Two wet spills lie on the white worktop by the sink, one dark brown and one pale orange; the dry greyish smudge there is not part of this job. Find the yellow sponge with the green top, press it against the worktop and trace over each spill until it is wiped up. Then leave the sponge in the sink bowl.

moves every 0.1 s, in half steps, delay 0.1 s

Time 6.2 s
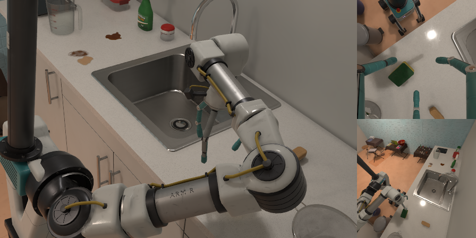C537 R541701481500600501548500588103t500442700i550529700m450529700e552639392

R583526433499542498500e503534429
R565538446499532498500e504534445
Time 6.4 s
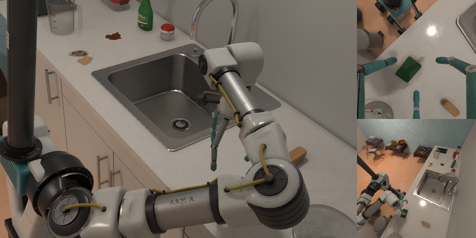C537 R549703475500600501559500581103t500442700i550529700m450529700e552641386

R548546461499524498500
R525544479499514498500
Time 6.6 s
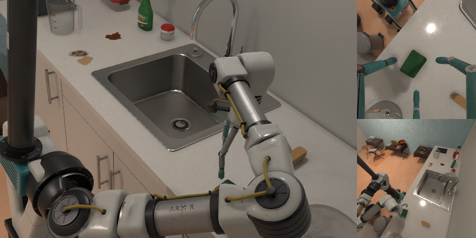C537 R555706471500600501566500575103t500442700i550529700m450529700e552644380

R511538490
R501524497
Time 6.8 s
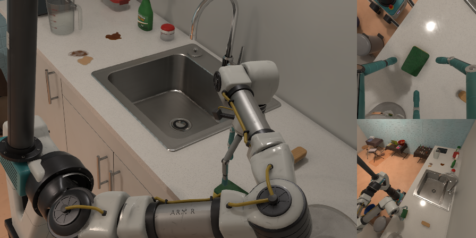C537 R557710469500600500569500572103t500442700i550529700m450529700e552646378

hold
hold
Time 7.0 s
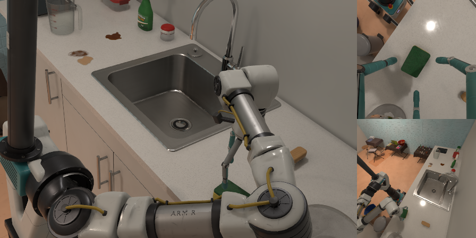C537 R557712469500600500570500572103t500442700i550529700m450529700e553647378

R496498500500500500500
hold
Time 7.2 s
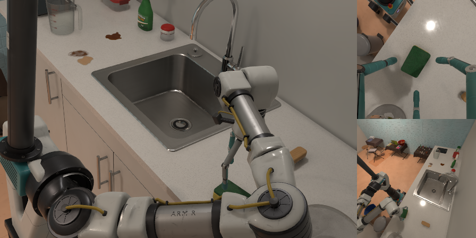C537 R557712469500600500570500572103t500442700i550529700m450529700e553647377

hold
hold
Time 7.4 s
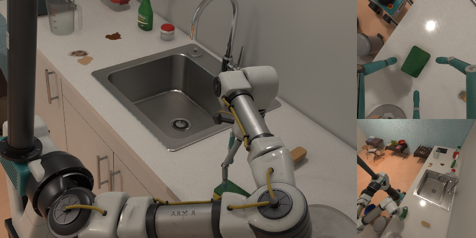C537 R557712468500600500570500572103t500442700i550529700m450529700e553647377

hold
R495496503
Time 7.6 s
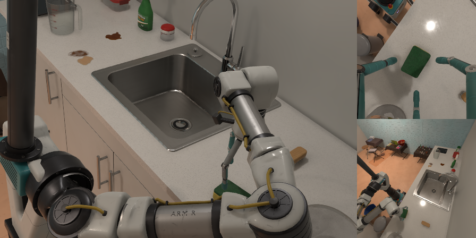C537 R557712468500600500570500572103t500442700i550529700m450529700e553647377

hold
hold
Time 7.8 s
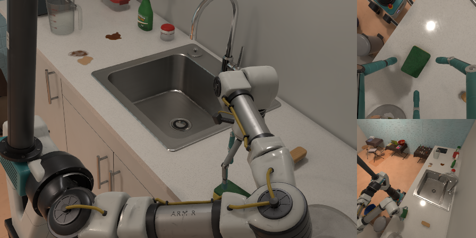C537 R557712469500600500570500572103t500442700i550529700m450529700e553647377

R496496502
hold
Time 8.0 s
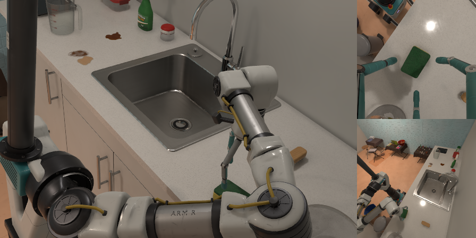C537 R557712469500600500570500572103t500442700i550529700m450529700e553647378

hold
R498506501
